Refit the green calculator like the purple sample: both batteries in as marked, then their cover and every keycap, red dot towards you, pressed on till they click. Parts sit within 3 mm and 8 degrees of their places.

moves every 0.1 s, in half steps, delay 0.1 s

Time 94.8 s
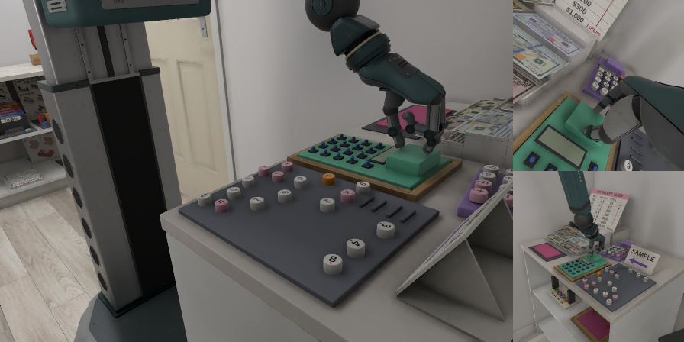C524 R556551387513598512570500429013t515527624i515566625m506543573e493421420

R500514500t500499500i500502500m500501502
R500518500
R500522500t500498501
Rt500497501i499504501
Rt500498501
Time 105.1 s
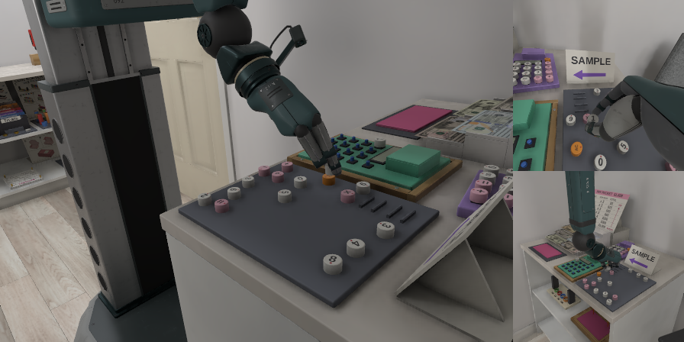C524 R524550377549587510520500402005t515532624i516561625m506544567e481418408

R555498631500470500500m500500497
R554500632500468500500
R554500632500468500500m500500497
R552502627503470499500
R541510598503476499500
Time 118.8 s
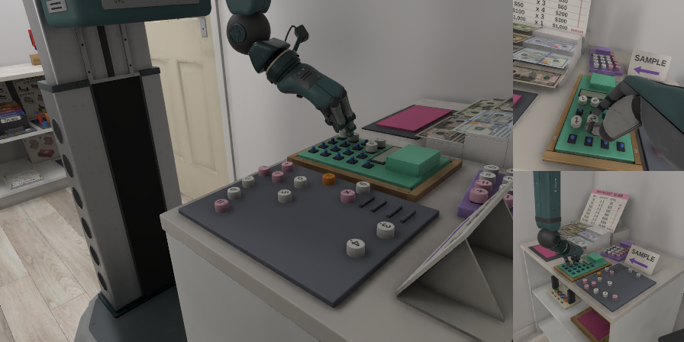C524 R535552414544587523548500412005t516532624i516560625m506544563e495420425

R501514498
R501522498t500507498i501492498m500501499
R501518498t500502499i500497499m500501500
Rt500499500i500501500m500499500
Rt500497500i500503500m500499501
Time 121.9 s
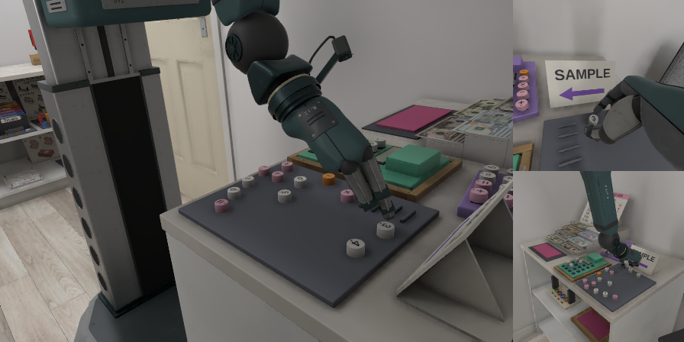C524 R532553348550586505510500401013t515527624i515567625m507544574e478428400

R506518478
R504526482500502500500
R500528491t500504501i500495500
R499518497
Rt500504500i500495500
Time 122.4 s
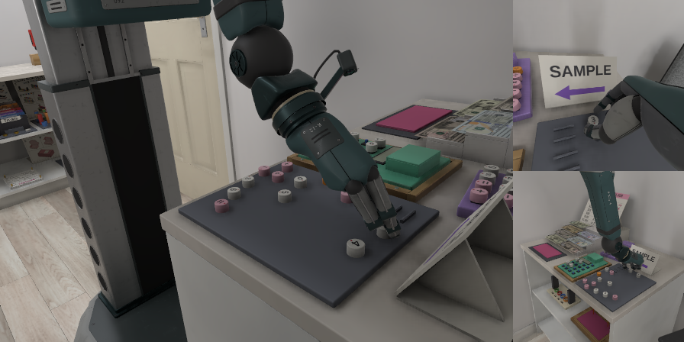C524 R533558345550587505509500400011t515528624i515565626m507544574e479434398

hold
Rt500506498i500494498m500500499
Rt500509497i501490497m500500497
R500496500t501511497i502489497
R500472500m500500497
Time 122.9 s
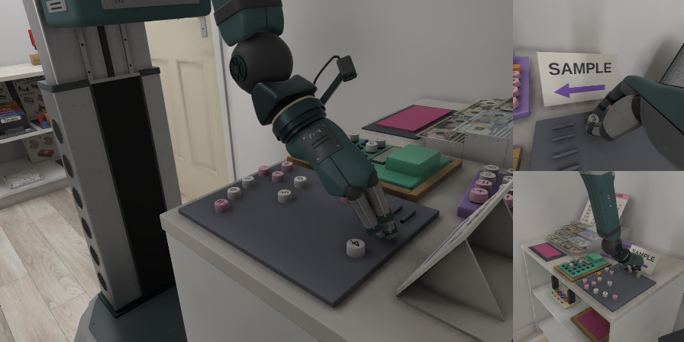C524 R533559345550586505509500400006t515532624i515561625m507544573e479434398

R499448511500498500500m500500497
R497450554500492500500i501491497m500500497
R496470604500488500500m500500497
R496488634500484500500
R498498644500480500500m500500497
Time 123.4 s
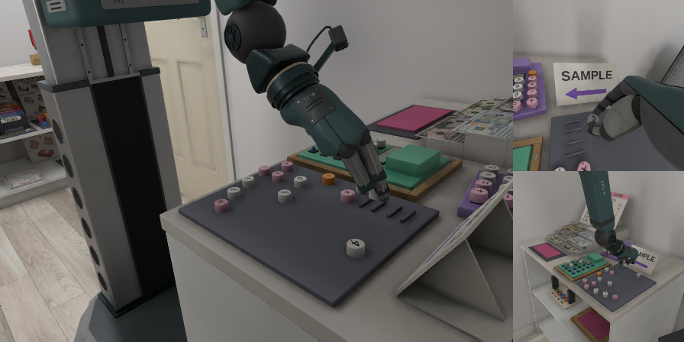C524 R532549359550586507515500401005t515532624i515561625m507544568e480421405

R499502647500478500500
R499502647500476500500
R498502649502474501500m500500497
R499502642502474501500
R499512612503480499500
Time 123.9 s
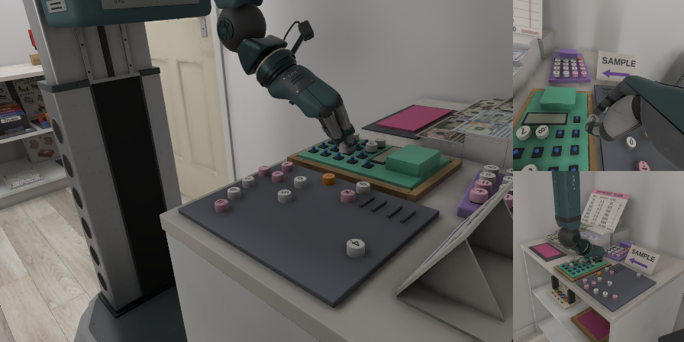C524 R530549392547587515532499405005t515532624i515561625m507544565e487418415

R502520573501486498500
R502518538
hold
R502502505502498501500
hold
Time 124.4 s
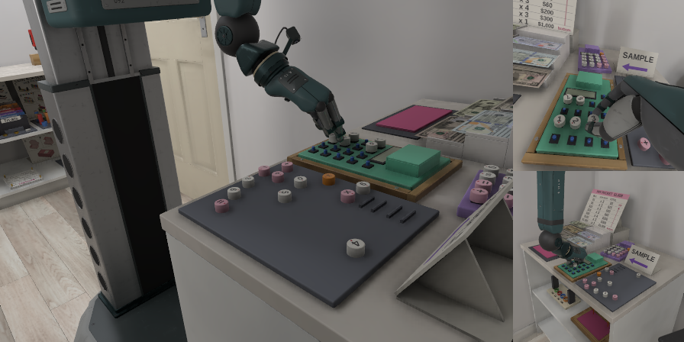C524 R530552409546586521542499409005t515532624i515561625m507544563e493420421

hold
R502512501
R503522499t501507498i501493498m500501500
R503518499500500500500t500502499i500498499
Rt500499500i500501500m500499500
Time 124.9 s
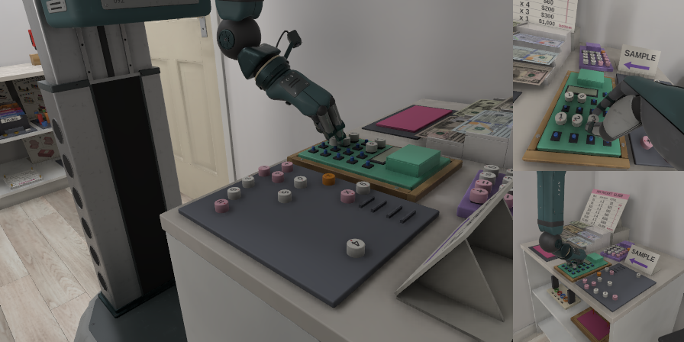C524 R530555409545587521543500410006t515532624i515561625m507544563e494423421

Rt500497500i500503500m500499500
Rt500497500i500503500
hold
Ri500502500m500500502
Rm500500506
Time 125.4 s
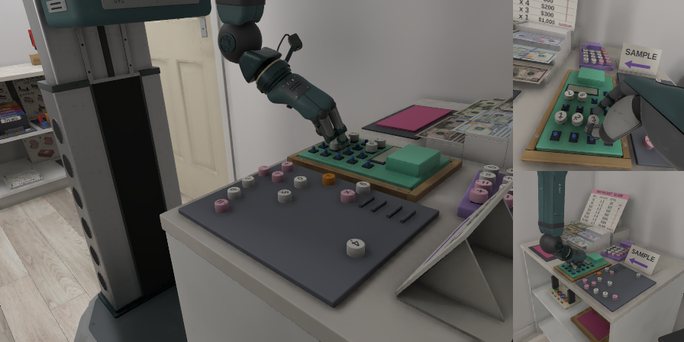C524 R531555409545587521543500410011t515528624i515564625m507544563e494423421

R500498500m499501507
R500482500i500501500m499502505
R498466495t500498500i499502500m499500505
R490472473500506500500m500499504
R478486446500514500500i500501500m500499504
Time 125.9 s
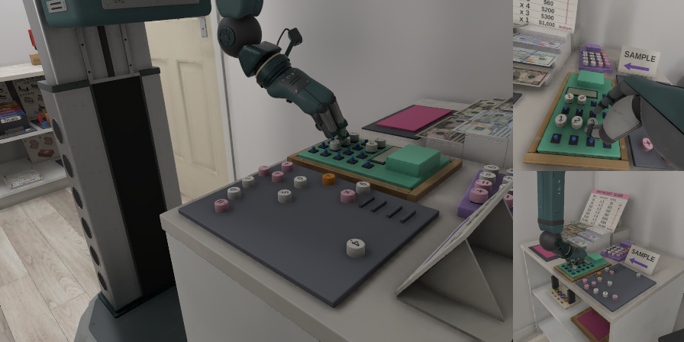C524 R530552408545587521543500410012t515528624i515567625m506545570e493420421

R466494412500524500500
R458496390500528500500
R462510406500524500500
R475522440500514500500
R486520472
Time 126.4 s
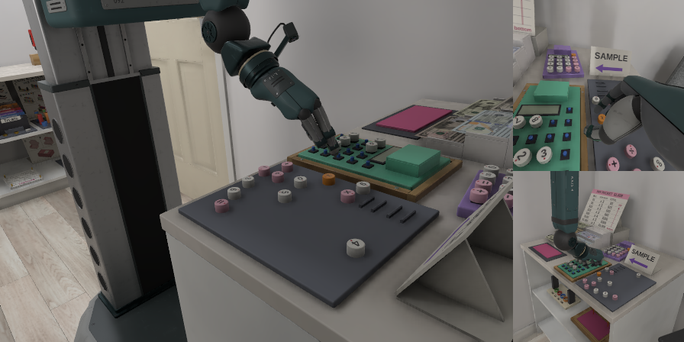C524 R522551387549586512524500403014t515526624i515568625m506543574e484420409

hold
hold
hold
R499500497500500500500
hold
hold
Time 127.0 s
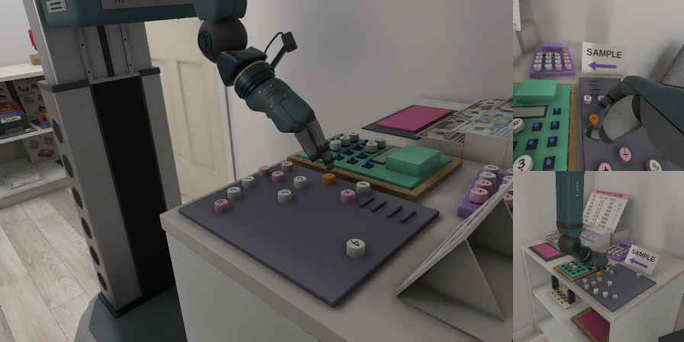C524 R521553384549587511523500403014t515526624i515568625m506543574e483421408

R501500498
hold
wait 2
R502508490500502500500
R506518481
R506526483500502500500
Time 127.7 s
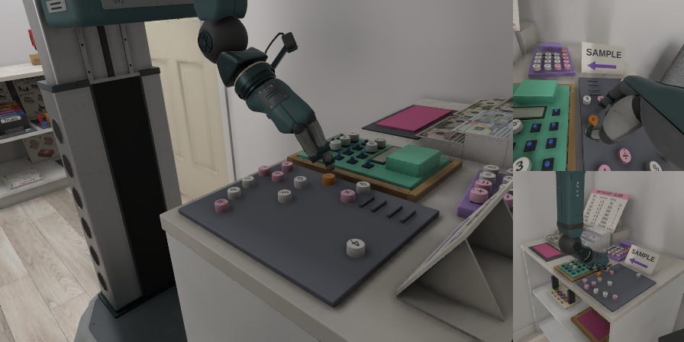C524 R522554383549587511522500403014t515526624i515568625m506543574e483422408

R502528490t501504500i500496500
R501518498
R500508500i500496500
Rt500503500i500495500
hold
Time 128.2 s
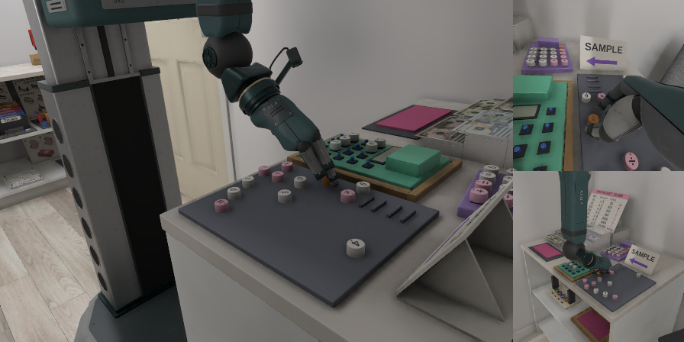C524 R523559381549587511522500402008t515530624i516564625m506543574e484427406

Rt500503501
Rt500501500
Rt500505499i501494498m500500498
Rt500509497i501490497m500500497
Rm500500497
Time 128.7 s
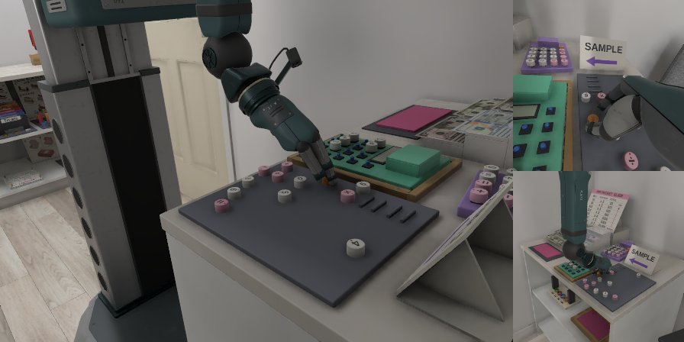C524 R522559381549587511522500402006t515531624i516561625m506544573e484427406

R500494500t501510497i502489497m500500497
R500472500m500500497
R509450504500498500500m500500497
R547452522500490500500i501490497m500500497
R585470539500480500500
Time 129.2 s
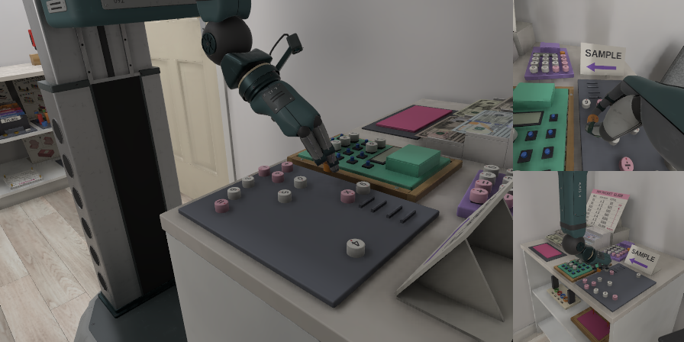C524 R526551383549587512524500403005t515532624i516561625m506544568e484420410

R587496540500480500500m500500497
R561512530500488500500
R528514515501494498500
Rm500500497
hold
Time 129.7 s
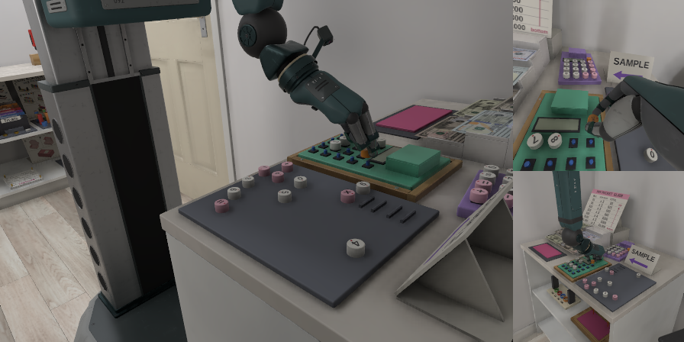C524 R539552389547587517534500406005t515532624i516561625m506544565e489422415

hold
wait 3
R499500502
hold
hold
hold
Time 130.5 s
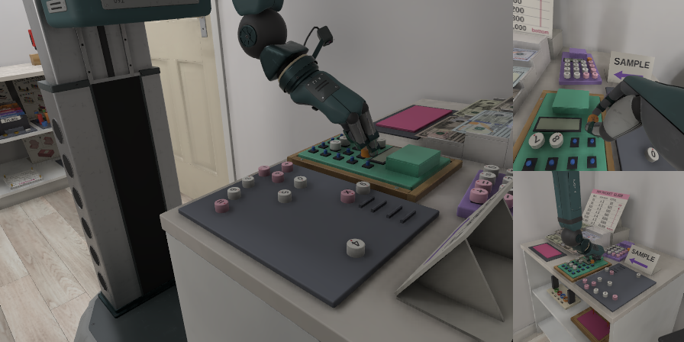C524 R539552389547586517534500406005t515532624i516561625m507544563e489422415

R503512497
R504522495t501508498i501492498m500501500
R502520496t500503499i500497499
Rt500499500i500501500m500499500
Rt500497500i500503500m500499500
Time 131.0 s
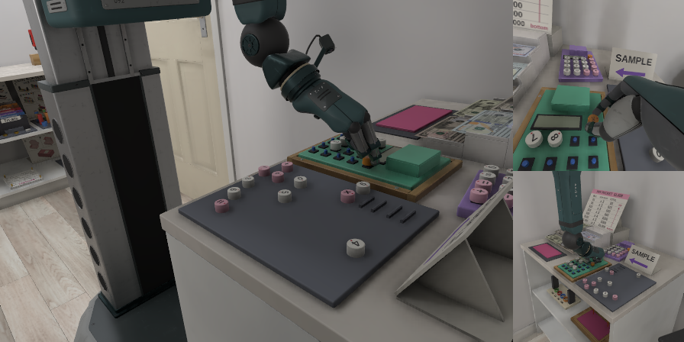C524 R540555389547586517534500406007t515531624i515561626m507545563e490424414

Rt500496500i500504500
hold
Rt500499500i500503500m500500502
Rm500500504
R500498500m500500509
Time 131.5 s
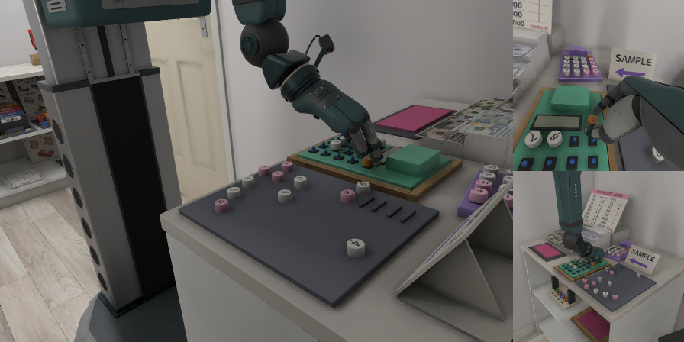C524 R539555389547586517534500406012t515528624i515566626m507543565e490425414

R500482500
R496466500500500500500t500499500
R474470495500504500500
R445488490500510500500m500500502
R409498483500516500500
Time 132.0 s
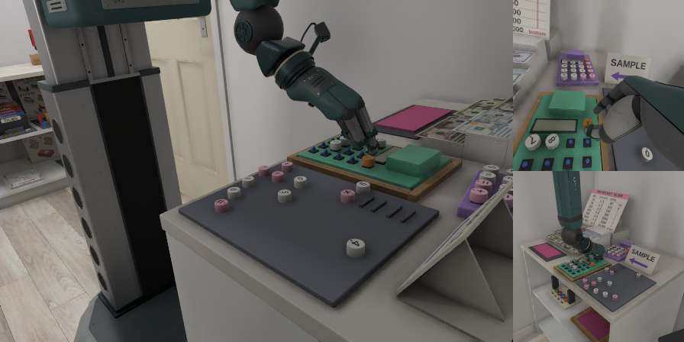C524 R536550388548587516532500405013t515527624i515567626m507543572e488420415

R379498476500522500500
R363498473500526500500i500501500
R360498474500530500500
R362498474500532500500m499500501
R368500475500532500500
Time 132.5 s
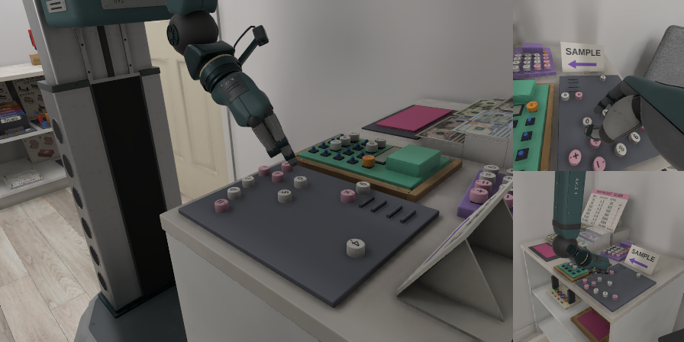C524 R501549381551586504508500400013t515527624i516568626m507543574e474418402

R402514479499524502500
R440526486499514502500
R473522492500508500500
hold
hold
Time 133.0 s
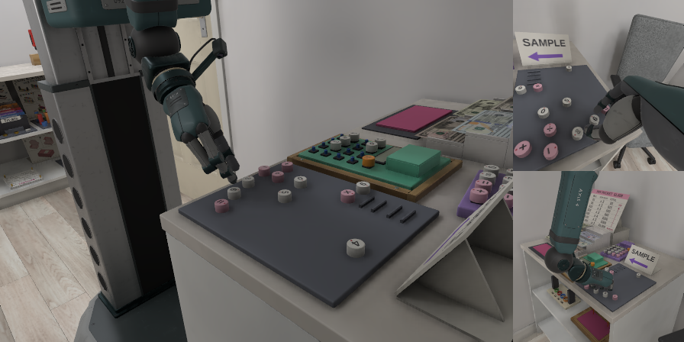C524 R487553378551586497495500400013t515527624i516568626m506543574e467423394

hold
R501510487
R502518477499502502500
R500526480
R500528491t501504500i500494500
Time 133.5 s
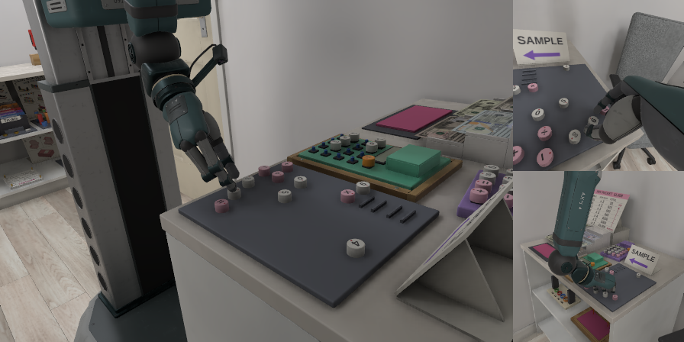C524 R487556375550586497494499400013t515527624i516568626m506543574e467426393

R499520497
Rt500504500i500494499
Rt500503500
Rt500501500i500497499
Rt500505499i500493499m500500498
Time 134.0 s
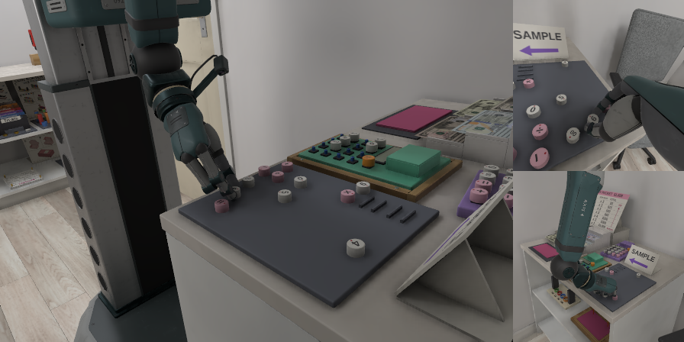C524 R487559374550587496494499400007t515530624i516562625m506543574e467428392

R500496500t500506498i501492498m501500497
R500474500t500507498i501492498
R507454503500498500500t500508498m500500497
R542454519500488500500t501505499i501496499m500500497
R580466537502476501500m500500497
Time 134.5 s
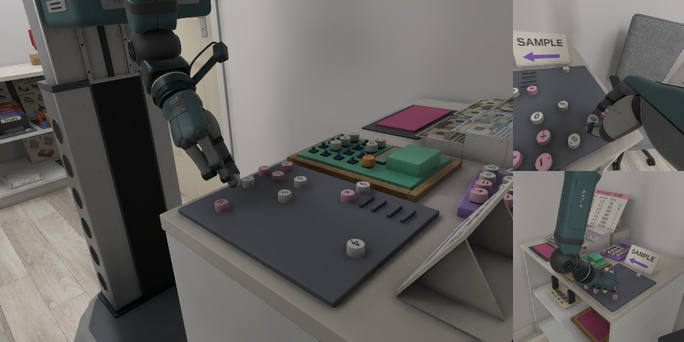C524 R490552376550586498497499400006t515531624i516560625m506543570e468421396

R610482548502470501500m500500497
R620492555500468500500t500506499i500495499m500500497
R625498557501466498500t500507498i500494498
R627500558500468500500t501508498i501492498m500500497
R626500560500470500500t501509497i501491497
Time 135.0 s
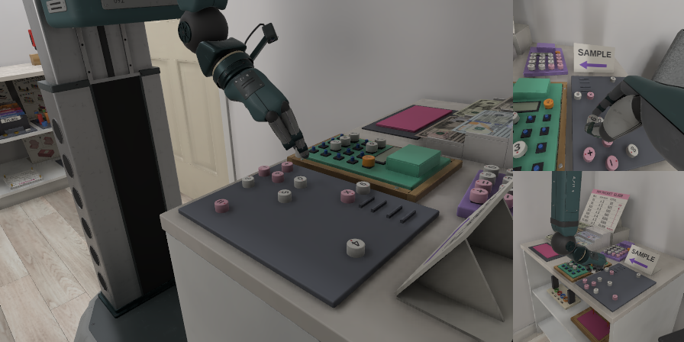C524 R520549389548587512525500403006t515531624i516560625m507544566e483417411

R619502557501472498500t501510497i501490497m500501498
R590510543501480498500i502490497m500501498
R557518528500488500500
R526514514
Rt501507498i501493498
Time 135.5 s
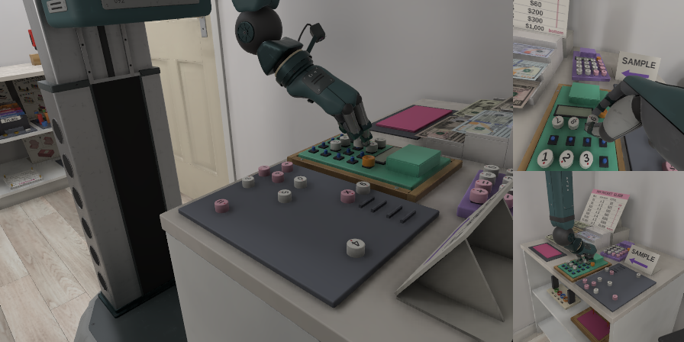C524 R539552399546587520540500408006t515531624i516560625m507545563e492421419

Rt501504499i500496499m500500501
R499500502500500500500m500500502
hold
Rm500500502
R501508498
